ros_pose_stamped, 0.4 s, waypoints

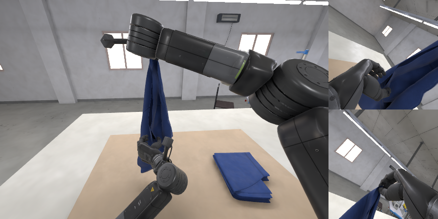R 609 -6 697, 76 -12 -64, 63 -11 77, 0, tips 18 47 123, 23 61 126, 6 43 124, -12 47 122, -28 49 109. L 531 18 364, 96 -19 -18, -20 -98 0, 37, tips 15 -19 124, 21 -72 126, 4 -72 125, -12 -73 122, -27 -74 109. Base. Head -4 25. Camera 85 -7 716, 90 -6 -42, -7 -100 0
right_pose: {position: {x: 0.6091, y: -0.0061, z: 0.6971}, orientation: {x: 0.691, y: 0.586, z: 0.275, w: 0.323}}
right_gripper: {position: 0.0000}
right_thumb: {thumb_x: 0.0176, thumb_y: 0.0473, thumb_z: 0.1230}
right_index: {index_x: 0.0233, index_y: 0.0607, index_z: 0.1261}
right_middle: {middle_x: 0.0065, middle_y: 0.0429, middle_z: 0.1238}
right_ring: {ring_x: -0.0124, ring_y: 0.0474, ring_z: 0.1220}
right_little: {little_x: -0.0277, little_y: 0.0489, little_z: 0.1093}
left_pose: {position: {x: 0.5309, y: 0.0177, z: 0.3638}, orientation: {x: 0.765, y: -0.077, z: 0.636, w: 0.063}}
left_gripper: {position: 0.0375}
left_thumb: {thumb_x: 0.0154, thumb_y: -0.0192, thumb_z: 0.1243}
left_index: {index_x: 0.0208, index_y: -0.0717, index_z: 0.1255}
left_middle: {middle_x: 0.0043, middle_y: -0.0717, middle_z: 0.1254}
left_ring: {ring_x: -0.0123, ring_y: -0.0725, ring_z: 0.1216}
left_little: {little_x: -0.0273, little_y: -0.0737, little_z: 0.1093}
base: {forward: 0.0000, left: 0.0000, turn_left: 0.000}
head: {pan: -0.069, tilt: 0.437}

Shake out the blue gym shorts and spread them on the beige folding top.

right_pose: {position: {x: 0.6088, y: -0.0060, z: 0.6977}, orientation: {x: 0.690, y: 0.585, z: 0.275, w: 0.324}}
right_gripper: {position: 0.0001}
right_thumb: {thumb_x: 0.0195, thumb_y: 0.0740, thumb_z: 0.1081}
right_index: {index_x: 0.0202, index_y: 0.0412, index_z: 0.1184}
right_middle: {middle_x: 0.0045, middle_y: 0.0383, middle_z: 0.1207}
right_little: {little_x: -0.0275, little_y: 0.0496, little_z: 0.1093}
left_gripper: {position: 0.0237}
left_thumb: {thumb_x: 0.0155, thumb_y: -0.0256, thumb_z: 0.1243}
left_index: {index_x: 0.0208, index_y: -0.0630, index_z: 0.1255}
left_middle: {middle_x: 0.0043, middle_y: -0.0635, middle_z: 0.1254}
left_ring: {ring_x: -0.0123, ring_y: -0.0643, ring_z: 0.1216}
left_little: {little_x: -0.0274, little_y: -0.0656, little_z: 0.1093}
